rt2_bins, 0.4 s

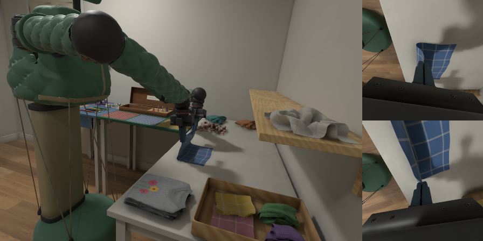R 679 5 885, 12 -5 -99, 99 -6 12, 2. L 681 219 883, 4 -31 -95, 98 -18 10, 2. Base. Camera 931 -849 1213, -29 92 -25, 94 32 8

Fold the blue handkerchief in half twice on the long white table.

0 163 125 113 141 173 131 254 163 126 113 126 169 137 255 128 128 128
